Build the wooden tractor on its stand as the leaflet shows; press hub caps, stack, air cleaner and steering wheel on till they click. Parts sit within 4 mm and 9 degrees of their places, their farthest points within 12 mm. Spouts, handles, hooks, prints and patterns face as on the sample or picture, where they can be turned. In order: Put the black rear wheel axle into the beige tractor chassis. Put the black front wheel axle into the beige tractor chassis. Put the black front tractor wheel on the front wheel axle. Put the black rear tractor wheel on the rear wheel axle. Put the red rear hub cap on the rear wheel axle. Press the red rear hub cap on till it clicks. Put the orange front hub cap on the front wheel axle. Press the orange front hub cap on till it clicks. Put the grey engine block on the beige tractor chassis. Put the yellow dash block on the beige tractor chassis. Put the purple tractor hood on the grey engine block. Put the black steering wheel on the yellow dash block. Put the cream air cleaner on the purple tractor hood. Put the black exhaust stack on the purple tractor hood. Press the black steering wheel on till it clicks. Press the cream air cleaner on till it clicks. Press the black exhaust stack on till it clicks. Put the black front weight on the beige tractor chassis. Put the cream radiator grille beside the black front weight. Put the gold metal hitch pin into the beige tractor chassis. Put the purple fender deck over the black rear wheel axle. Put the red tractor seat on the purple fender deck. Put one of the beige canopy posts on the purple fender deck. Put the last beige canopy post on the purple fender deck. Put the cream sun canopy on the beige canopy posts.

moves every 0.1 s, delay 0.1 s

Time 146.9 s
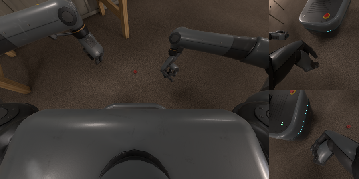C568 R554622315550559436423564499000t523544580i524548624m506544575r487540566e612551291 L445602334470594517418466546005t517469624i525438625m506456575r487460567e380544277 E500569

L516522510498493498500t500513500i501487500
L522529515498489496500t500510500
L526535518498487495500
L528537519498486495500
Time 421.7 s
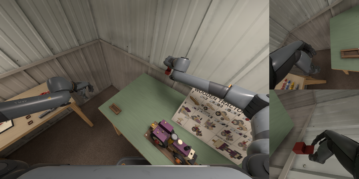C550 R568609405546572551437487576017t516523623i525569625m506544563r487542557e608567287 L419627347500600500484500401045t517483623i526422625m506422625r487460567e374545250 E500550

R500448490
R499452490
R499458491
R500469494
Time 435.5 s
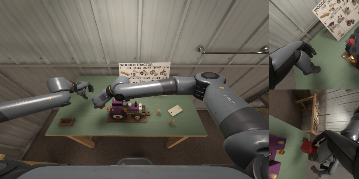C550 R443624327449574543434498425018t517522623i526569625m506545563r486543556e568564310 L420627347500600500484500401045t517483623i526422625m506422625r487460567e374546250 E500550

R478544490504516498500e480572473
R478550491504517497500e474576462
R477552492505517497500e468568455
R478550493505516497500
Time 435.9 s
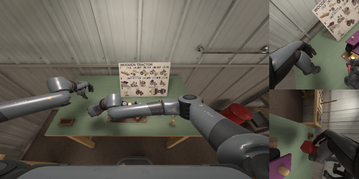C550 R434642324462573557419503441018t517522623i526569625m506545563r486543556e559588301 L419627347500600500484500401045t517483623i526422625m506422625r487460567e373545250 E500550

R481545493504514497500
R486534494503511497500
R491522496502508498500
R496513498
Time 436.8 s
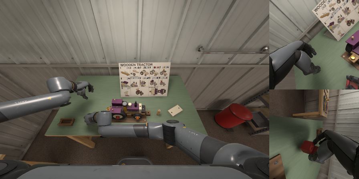C550 R426661321478571567409510459018t517522623i526569625m506545563r486543556e543607281 L420627347500600500484500401045t517483623i526422625m506422625r487460567e374545250 E500550

R500503500499501499500
R500506501
R500508501498501499500e496496504
R500509500498501499500e496494507
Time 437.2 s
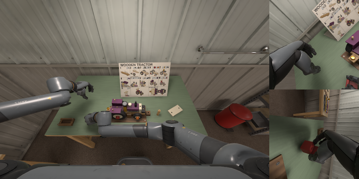C550 R426663321479572566409510460018t517522623i526569625m506545563r486543556e541607281 L420627347500600500484500401045t517483623i526422625m506422625r487460567e374545250 E500550

R499507501498501499500e496494506
R499505501e497495505
R500503501e498496505
hold
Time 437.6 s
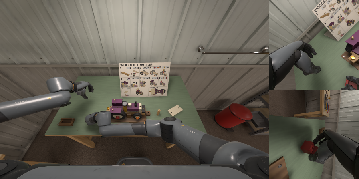C550 R426665322480574565409510461019t517522623i525569625m506545563r486543556e540604284 L419627347500600500484500401045t517483623i526422625m506422625r487460567e374546250 E500550

R501503500
hold
hold
Rt501508499i499493499
R500501501t500501500i500500501e500496505
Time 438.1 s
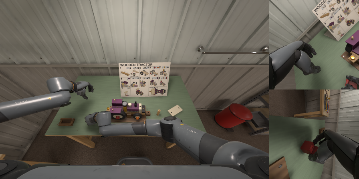C550 R426665321480574565409510461019t517521623i525569625m506545563r486543556e540604284 L419627347500600500484500401045t517483623i526422625m506422625r487460567e373546250 E500550

Rt500499500i500501500
Rt500499500i500501500
Rt501498500i500502499 L500501499500503500500
Rt500497500i500502500 L501501498500506500500t500497500i500503500m500504500
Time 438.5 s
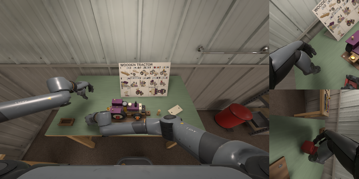C550 R426665322481574565409510461022t516519623i526571625m506545563r486543556e540603285 L420627347500600500484500401045t517483623i526422625m506422625r487460567e374545250 E500550

Rt501492500i501509500m500499504r500499504 L501503496500511500500t500492500i499509500m500509500
Rt500492500i501511500m500498507r500497506 L502505494500515500500t500498500i500501500m500501500
Ri501508500m500498507r500497507 L502505494500518500500t500492499i500503499m500503499r500500499
Rt500497500m500500506r500499505 L502506494500519500500t500497500i500505500m500505500r500501500
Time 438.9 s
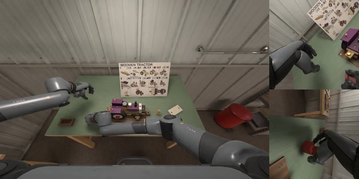C550 R426666322481574565409511461032t517513624i526579625m506544567r487541560e540603285 L420629346500600500469500405034t517479623i526428625m506428625r487460567e374544250 E500550

Rm500501505r500500504 L502505494500519500500t500497500i500505500m500505500r500500501
L501506493500519500500t500498500i500504500m500504500r500500501
Rr500500502 L501506493500520500500t500495499m500503499r500500499
R500498500e500495506 L502506493500520500500t500500501m500501500r500500499
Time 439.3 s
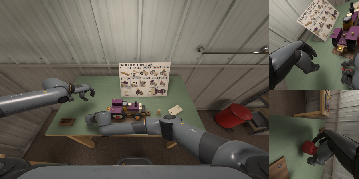C550 R426666322481574565409511461036t517510624i527582625m506544574r487540566e540603285 L421631343500600500444500417026t517475623i525432625m506432625r487460567e374542251 E500550

R500492500e502490512 L502506493499519500500t500499500i500502500m500502500
R501484500 L502506493499519500500t501493499i500505499m500504499r500499498
R501478500 L503505493500520500500t500499500i500500501m500499500r500500501
R502474500 L502505493500520500500i500498500m500498500r500500501
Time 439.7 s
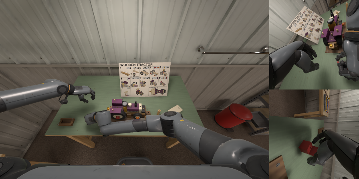C550 R426661321481574565409510461037t517510624i527582625m506544575r487540567e542600290 L421634339500600499420500439017t517470623i525436624m506436624r487459565e375544254 E500550

R509468501498501499500 L502506493500520500500
R518465502496502499500 L502506493500519500500t500502500
R527461504495503499500 L502506493499519500500t500501500
R534459504494504498500 L502506494499519500500
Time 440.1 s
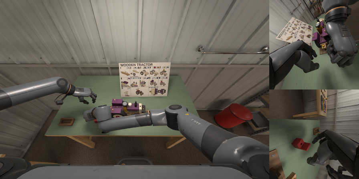C550 R430649322482576563408510462037t517510624i527582625m506544575r487540567e547595295 L422636337500600499408500462022t517472623i525433624m506433624r487460567e375547256 E500550

R536457504493504498500e533483513 L502506493500519500500
R536458504493504498500 L502506493500520500500
R538462504493504498500 L502506493500520501500
R540467504493504498500 L502506494500519501500
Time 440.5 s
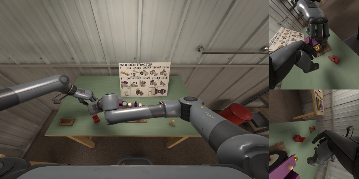C550 R447630323488582556406509466037t517510624i527582625m506544575r487540567e565586302 L423639334500600499400500494023t517473623i525433624m506433624r487460567e376554261 E500550

R543474505492505498500 L502506494500518500500
R547479506491505498500 L502505493500519500500e505506512
R550487506491506498500 L501505493500519501500
R552493506490506498500 L502505493500519501500
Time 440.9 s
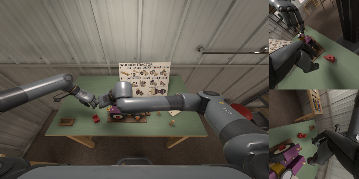C550 R466619325493588546404507471037t517510624i527582625m506544575r487540567e582579301 L424642331499600499402499522023t517473623i525433624m506433624r487460567e378557265 E500550

R554497506489506499500 L502506493499519500500
R555499506490506499500 L502506494499519500500
R556500506490506499500 L502507493500519501500
R555500506489506499500 L502506493500519501500
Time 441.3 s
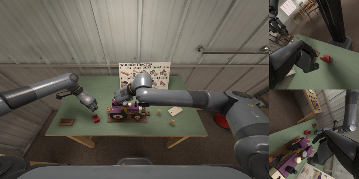C550 R486618327497594535403506478037t517510624i527582625m506544575r487540567e596574295 L424644328499600498411500545023t517473623i525433624m506433624r487460567e380560268 E500550

R555502506489506499500 L502506493500519500500
R555504507490506500500 L501506493500519500500
R554507507490506500500 L502506493500519500500
R554509507490506500500 L502505493500519501500
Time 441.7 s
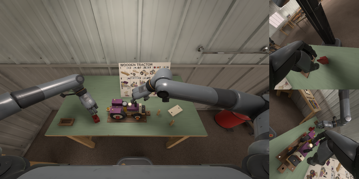C550 R509619329500598521401503486037t517510624i527582625m506544575r487540567e611566284 L425647325498600499427499569023t517473623i525433624m506433624r487460567e382563271 E500550

R554512506490505500500 L502505494500517501500
R553514505490505500500e514485480 L501505495500515500500
R547514505491505500500 L501503496500510500500
R539512504492504500500 L500502497500506501500
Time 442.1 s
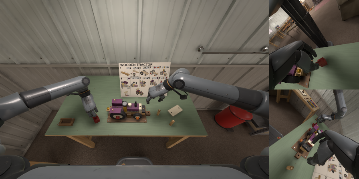C550 R532624332501600507400501493037t517510624i527582625m506544575r487540567e619559274 L426649323498600500447499585023t517473623i525433624m506433624r487460567e384565274 E500550

R527509503494503500500 L500501499500503500500
R517506502497502500500
R508503500
hold
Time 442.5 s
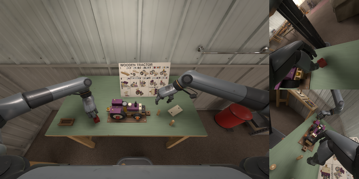C550 R545629333500600498400500498037t517510624i527582625m506544575r487540567e621558270 L426650322498600500452499588023t517473623i525433624m506433624r487460567e384566274 E500550

R500500500500500500500
hold
hold
L500502500
L500504500
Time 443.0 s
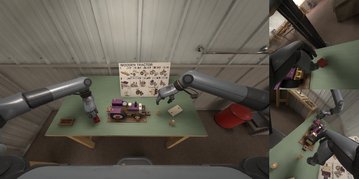C550 R545629333500600498400500498037t517510624i527582625m506544575r487540567e621558270 L426650322498600500452499588023t517473623i525433624m506433624r487460567e384566274 E500550

L500508499
L500512499500501500500t500498500i500502500m500502500
L501515499i500500501m500501500
L500516500t501492498i500503499m500503499r500500498e504505504
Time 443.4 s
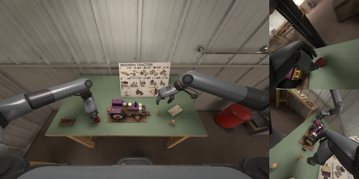C550 R545629333500600498400500498037t517510624i527582625m506544575r487540567e621558270 L426654322497600500453499588021t517472623i525434624m506434624r487460567e386568275 E500550

L500513500t500501500i500501500m500499500r500500501
L500508500t500495499i500504499m500503499r500500499
R500499500 L500504500t499502501i500500501m500501501r500500501
Lt500498500i500501500m500501500
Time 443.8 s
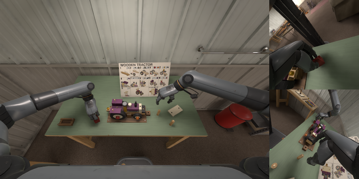C550 R545629333500600498400500498037t517510624i527582625m506544575r487540567e621558270 L426659322497600499453499588015t517468623i525437624m506436624r487460566e387570276 E500550

Lt501491498i500505499m500504499r500500498
Lt500499500i500503500m500502500r500500501
Lt500499501i500503501m500503501r500500501
Li500503501m500503501
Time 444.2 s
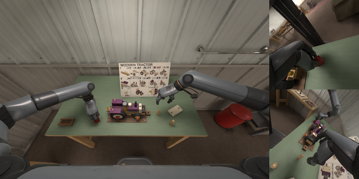C550 R545628333500600498400500498037t517510624i527582625m506544575r487540567e621558270 L426659322497600500453499588009t517465622i525439624m506439624r487460566e387570276 E500550

Lt500498501i500505500m500504500
Lt500496500i499507499m500505500
Lt499500500i500505500m500505500
Lt500496499i500502499m500501499
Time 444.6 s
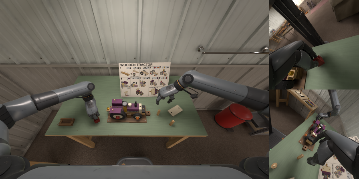C550 R545628333500600498400500498037t517510624i527582625m506544575r487540567e621558270 L426659322497600500453499588006t517465624i524443625m506443625r487460567e387570276 E500550

Lt501488496i500505498m500503498r500500498
Lt502480493i499508497m500506497r500500497
Lt503479492i499510496m500508496r500500497
Li499511496m500509496r500500497
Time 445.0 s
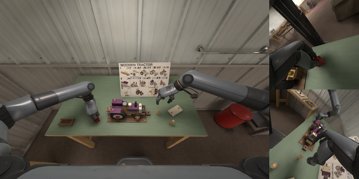C550 R545628333500600498400500498037t517510624i527582625m506544575r487540567e621558270 L426659322497600500453499588003t516463623i524444625m506443625r487460565e387570276 E500550

Lr500500497
Lr500500497
Lr500500497
hold
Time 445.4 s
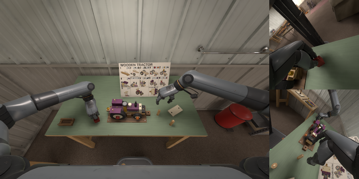C550 R545628333500600498400500498037t517510624i527582625m506544575r487540567e621558270 L426659322497600500453499588003t517463623i524444625m506444624r487460561e387570276 E500550

Lr500499497
hold
Ri500501500
Rt500498500i500504500m500500504 Lr500499499
Rt500491501i501512501m500505523
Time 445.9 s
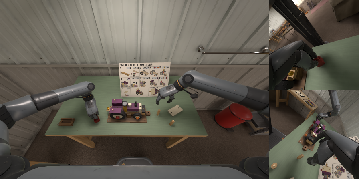C550 R545628333500600498400500498037t517510624i527582625m506544575r487540567e621558270 L426659322497600500453499588003t517463623i524444625m506444624r487459558e387570276 E500550

Rt500483500i502517500m500529543
Rt500481498i501515499m500554542
Ri501511497m500551523
Rm500535505
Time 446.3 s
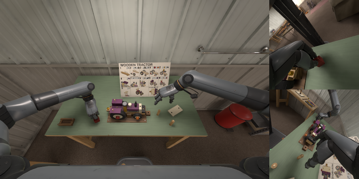C550 R545628333500600498400500498085t516491623i529602625m506583624r487540567e621558270 L426659322497600500453499588003t517463623i524444625m506444624r487458557e387570276 E500550

hold
hold
R500506500t501502501i500499500m500496500 L500498500
R500513500t500507502i499494500m500490500 L500495500
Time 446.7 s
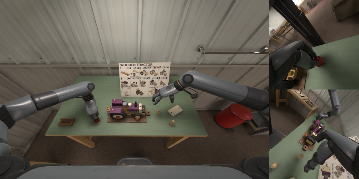C550 R545628333500600498400500498096t516488622i529602625m506606624r487540567e621558270 L426659322497600500453499588003t517463623i524444625m506444624r487458557e387570276 E500550

R500525500t500511501i499491499m500488500 L501490500500499500500
R500533500t500512501i499492499m500488500 L503485501500498500500
R500534499i499492499m500488500 L508478503500493500500
R501531499i499489500m500488500 L515472505500488500500
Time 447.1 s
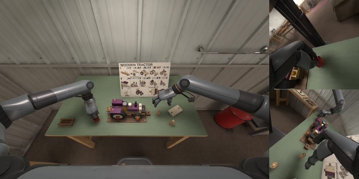C550 R545638333500600498400500498078t517498625i528591625m506593624r487540567e620563271 L426655322497600500452499588003t517463623i524444625m506444624r487458557e386568276 E500550

R501522499t500505499i499488500m500488500e497508502 L520467506499484500500
R500513500t500508499i499488500m500488500 L523465506499482499500
R500506500t500509500i499489500m500489500 L523465507500481499500
Rt500510500i500495500m500495500 L523465507500481499500
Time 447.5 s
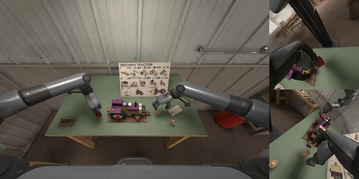C550 R545648333500600498400500498051t517508624i526576625m506575625r487540567e618567272 L436639325498600499431499573003t517463623i524444625m506444624r487458557e383561274 E500550

Rt500511500i500496500m500497500 L523464507500481500500e496483498
R500499500t500511500 L524465506499481500500
Rt500501499i500497499m500497499 L524468507499481499500
Rt500501500i500499500m500499500 L523474507500481499500
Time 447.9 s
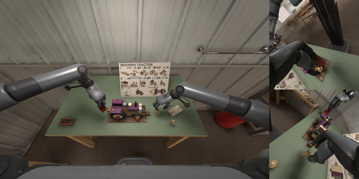C550 R545649333500600498400500498033t517521624i526570625m506571625r487540567e618568272 L446625328498600498414499550003t517463623i524444625m506444624r487458557e382555273 E500550

Rt500502500 L522481507500482499500
Rt500509499i500498500m500498500r500500499 L521490506500483499500t504481493i499512495m500509495r500499499
Rt500501500i500501500m500501500r500501500 L521499506500483500500
Rt499500500m500501500r500500501 L520506506500484500500
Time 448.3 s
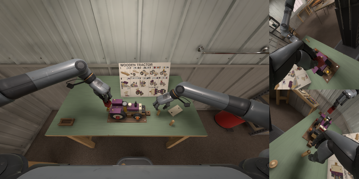C550 R545649333500600498400500498028t517525623i525569625m506569624r487540566e618567272 L455618332499600498403500526002t517463623i524444625m506444624r486457556e382554273 E500550

Rt500498500r500500501 L518511506500486499500
L515513504500488499500
L510510503501491500500
L506506501501495500500
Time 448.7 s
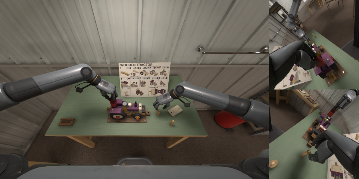C550 R545649333500600498400500498031t517523623i526571625m506570624r487540567e618567272 L463622334500600497400500506002t517463623i524444625m506444624r486457556e382556274 E500550

L503503500
L501501500500499500500
hold
hold
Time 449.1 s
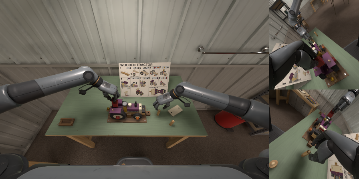C550 R545649333500600498400500498031t517523623i526571625m506570624r487540567e618567272 L464624334500600498400500502002t517463623i524444625m506444624r486457556e382557274 E500550

hold
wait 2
L500501500500500499500
L500502500500501498500
L500503500499501498500
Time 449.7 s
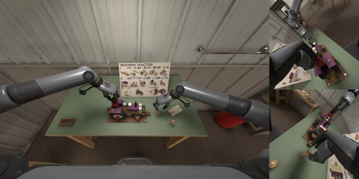C550 R545649333500600498400500498031t517523623i526571625m506570624r487540567e618567272 L464624334501600498400501502002t517463623i524444625m506444624r486457556e382557274 E500550

L500503500499500498500
L501502500499500498500
L500501500e500498501
L500501500
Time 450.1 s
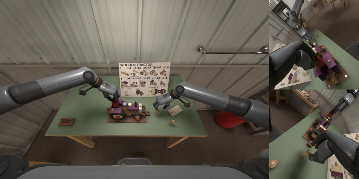C550 R545648333500600498400500498031t517523623i526571625m506570624r487540567e618567272 L464625334504600497400504503002t517463623i524444625m506444624r486457556e383558274 E500550

hold
hold
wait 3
L500501499499500499500
hold
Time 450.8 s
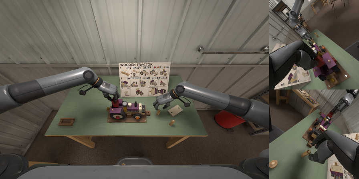C550 R545648333500600498400500498031t517523623i526571625m506570624r487540567e618567272 L464625334504600496400505503002t517463623i524444625m506444624r486457556e383557274 E500550

L500502499
L500503500500501500500
L500505499
L500506500
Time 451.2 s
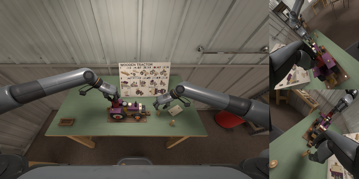C550 R545648333500600498400500498031t517523623i526571625m506570624r487540567e618567272 L464626334505600496400505504002t517463623i524444625m506444624r486457556e383558275 E500550

L500506500
L499504500
hold
hold
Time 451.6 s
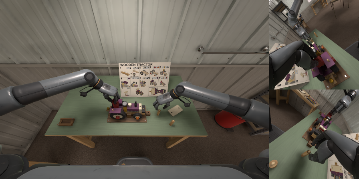C550 R545648333500600498400500498031t517523623i526571625m506570624r487540567e618567272 L464628334505600496400505504002t517463623i524444625m506444624r486457556e383559275 E500550

hold
Lt503481493m500508496
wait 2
L500502500
L501503500
L501506500500499501500
L501507500
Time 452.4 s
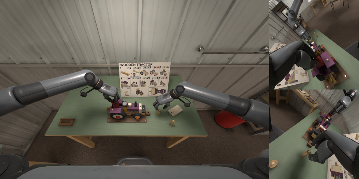C550 R545648333500600498400500498031t517523623i526571625m506570624r487540567e618567272 L464629334505600496400505504002t517463623i524444625m506444624r486457556e383559275 E500550

L501509500
L500511500
L500512500
L500512500
